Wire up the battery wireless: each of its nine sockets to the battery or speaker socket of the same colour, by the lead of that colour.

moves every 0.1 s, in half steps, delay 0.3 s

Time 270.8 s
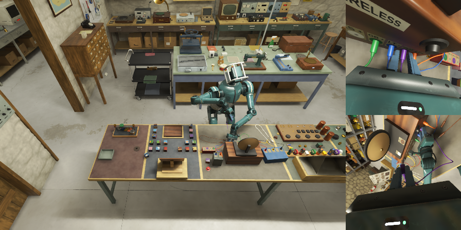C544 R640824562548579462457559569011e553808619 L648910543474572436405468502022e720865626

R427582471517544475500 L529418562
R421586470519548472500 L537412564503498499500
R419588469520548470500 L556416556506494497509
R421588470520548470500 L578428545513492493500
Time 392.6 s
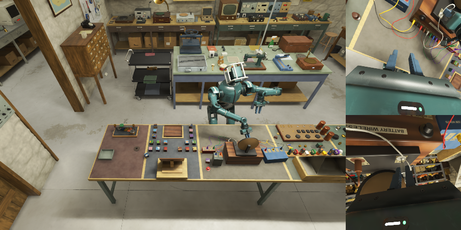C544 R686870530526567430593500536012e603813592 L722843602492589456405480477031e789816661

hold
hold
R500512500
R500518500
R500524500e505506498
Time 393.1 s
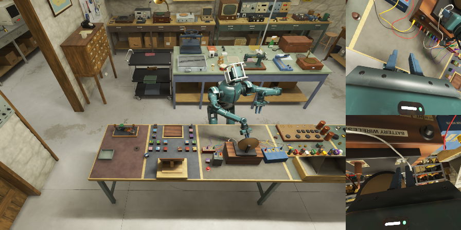C544 R686871530526567430593500536012e603814592 L722843602492589456405480477031e789816661

R500528500e508508497
R500534500e504514497
R502538501e506516497
R501534503e504514497
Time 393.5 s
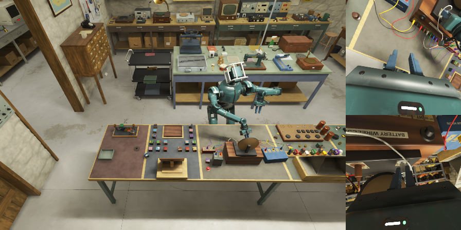C544 R686873530527565429594500535012e604815592 L722843602492589455405480477031e789816661

R501530503e505508498
R501522503
R501512503
R501504503
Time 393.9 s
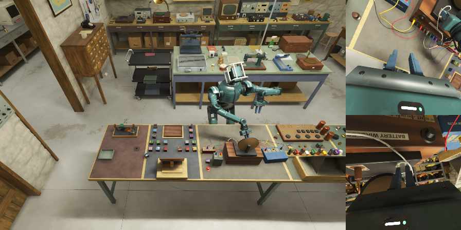C544 R686874530527565429594500535012e604815592 L722843602492589455405480477031e789816661

R501498503
hold
hold
R501498503500500500511
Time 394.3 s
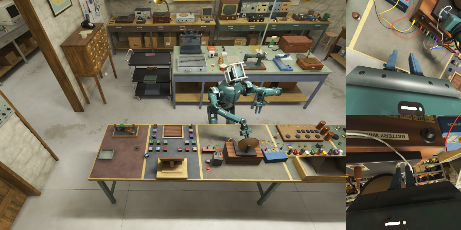C544 R686874530526566430594501535012e604815592 L722843602492589456405480477031e789816661

hold
hold
hold
R496490507 L502500501
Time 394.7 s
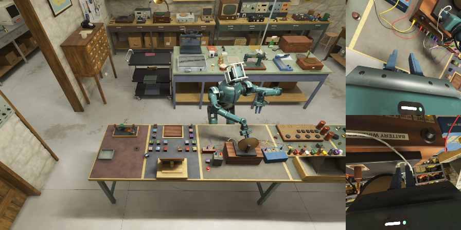C544 R686874530526566430594501535016e604814592 L722843602492589456405480477031e789816661

R491474522 L508500502
R482452543 L513500505
R477434562 L521500507
R469422569502500501509 L528500508
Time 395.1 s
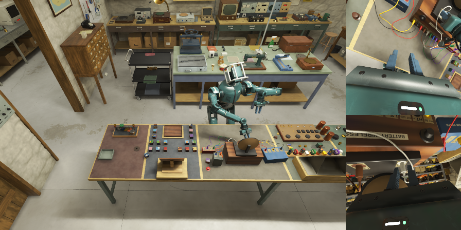C544 R686873531526567430594501535023e603814592 L722843602492589456405480477031e789816661

R460418569 L534502509
R441418557 L537502510
R419426539 L539500511
R407430526 L536498510500498500500
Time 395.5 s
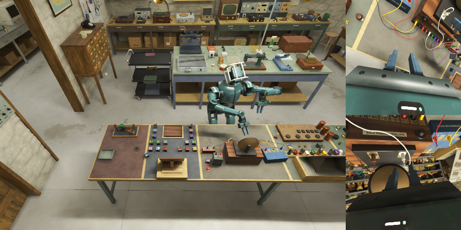C544 R680857545526567430593501536031e595805596 L728843603492589456405480477031e792818665

R402432524 L530500507
R403432522e410496561 L524500506
R406434521500502500500e416502562 L518500505e504498518
R417442520e431510554 L512500502e503496515
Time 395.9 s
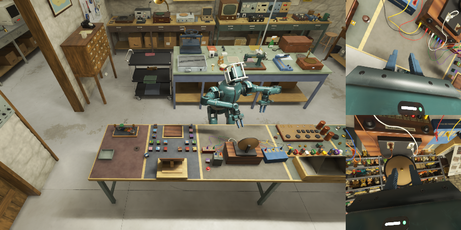C544 R662840554526567430593501536032e577798605 L736843605492589455405480477031e795820673

R434454515e448512543 L510500503
R457470509 L508500502
R476482503500500500500 L506500501
R488492501
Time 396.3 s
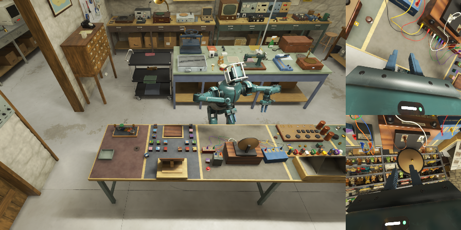C544 R643827558526566430594500535032e559799618 L739843606492589456405480476031e796820677

hold
hold
hold
hold
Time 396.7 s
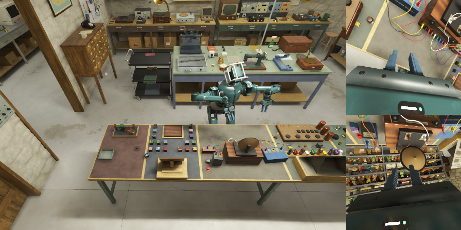C544 R638824559526566430593500535032e554801622 L740843607493589456405480476031e796820679

hold
hold
hold
hold
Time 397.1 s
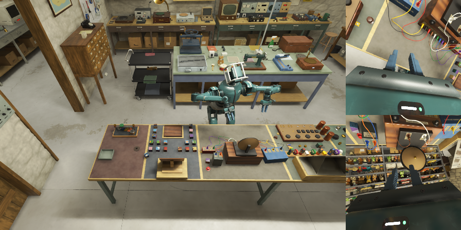C544 R638824559526566430594501535032e554801622 L740843607493589456405480476031e796820679

hold
hold
hold
hold
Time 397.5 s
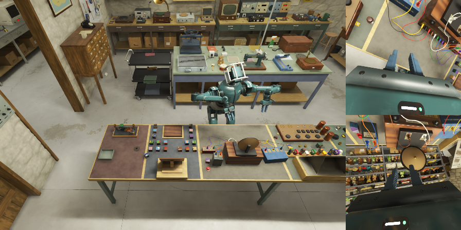C544 R638824559526566430594501535032e554801622 L740843607493589456405480476031e796820679

done
